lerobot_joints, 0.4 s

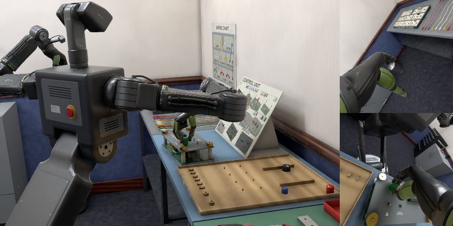R joints 74 54 -77 105 118 -88 -82, 354 -187 98, -2 0 -100, -66 75 1, 15, tips 15 31 125, 24 62 125, 6 61 125, -10 43 56, -22 42 51. L joints 108 104 -64 117 86 -99 29, 300 501 321, 0 0 -100, -94 -35 1, 96, tips 15 12 123, 21 -106 124, 4 -106 125, -13 -107 122, -28 -104 102. Torso joints 358. Base. Camera -821 -1066 579, 75 61 -25, 62 -78 -5
{"right_j1.pos": 73.6, "right_j2.pos": 54.4, "right_j3.pos": -77.0, "right_j4.pos": 105.3, "right_j5.pos": 118.2, "right_j6.pos": -87.6, "right_j7.pos": -81.8, "right_grip.pos": 15, "right_thumb_x.pos": 14.5, "right_thumb_y.pos": 31.2, "right_thumb_z.pos": 124.7, "right_index_x.pos": 23.8, "right_index_y.pos": 61.6, "right_index_z.pos": 125.5, "right_middle_x.pos": 6.2, "right_middle_y.pos": 60.6, "right_middle_z.pos": 125.3, "right_ring_x.pos": -9.9, "right_ring_y.pos": 43.2, "right_ring_z.pos": 56.1, "right_little_x.pos": -21.9, "right_little_y.pos": 41.8, "right_little_z.pos": 50.9, "left_j1.pos": 107.7, "left_j2.pos": 104.1, "left_j3.pos": -64.4, "left_j4.pos": 117.1, "left_j5.pos": 86.1, "left_j6.pos": -98.7, "left_j7.pos": 29.3, "left_grip.pos": 100, "left_thumb_x.pos": 15.1, "left_thumb_y.pos": 12.0, "left_thumb_z.pos": 123.1, "left_index_x.pos": 21.1, "left_index_y.pos": -105.7, "left_index_z.pos": 124.2, "left_middle_x.pos": 4.0, "left_middle_y.pos": -106.2, "left_middle_z.pos": 125.3, "left_ring_x.pos": -12.5, "left_ring_y.pos": -106.9, "left_ring_z.pos": 121.5, "left_little_x.pos": -28.1, "left_little_y.pos": -104.4, "left_little_z.pos": 102.2, "t1.pos": 358.4, "forward.pos": 0.0, "left.pos": 0.0, "turn_left.pos": 0.0}

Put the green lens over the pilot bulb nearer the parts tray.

{"right_j1.pos": 72.9, "right_j2.pos": 54.2, "right_j3.pos": -77.2, "right_j4.pos": 104.9, "right_j5.pos": 117.5, "right_j6.pos": -87.1, "right_j7.pos": -82.4, "right_grip.pos": 0, "right_thumb_x.pos": 16.5, "right_thumb_y.pos": 42.2, "right_thumb_z.pos": 121.7, "right_index_x.pos": 22.6, "right_index_y.pos": 55.1, "right_index_z.pos": 123.8, "right_middle_x.pos": 6.0, "right_middle_y.pos": 57.3, "right_middle_z.pos": 124.0, "right_ring_x.pos": -10.0, "right_ring_y.pos": 43.4, "right_ring_z.pos": 56.0, "right_little_x.pos": -21.6, "right_little_y.pos": 41.8, "right_little_z.pos": 50.8, "left_j1.pos": 107.7, "left_j2.pos": 104.1, "left_j3.pos": -64.5, "left_j4.pos": 117.1, "left_j5.pos": 86.0, "left_j6.pos": -98.7, "left_j7.pos": 29.4, "left_grip.pos": 100, "left_thumb_x.pos": 15.1, "left_thumb_y.pos": 12.0, "left_thumb_z.pos": 123.1, "left_index_x.pos": 21.1, "left_index_y.pos": -105.6, "left_index_z.pos": 124.2, "left_middle_x.pos": 4.0, "left_middle_y.pos": -106.2, "left_middle_z.pos": 125.3, "left_ring_x.pos": -12.5, "left_ring_y.pos": -106.9, "left_ring_z.pos": 121.5, "left_little_x.pos": -28.1, "left_little_y.pos": -104.4, "left_little_z.pos": 102.2, "t1.pos": 358.3, "forward.pos": 0.1, "left.pos": 0.0, "turn_left.pos": 0.0}
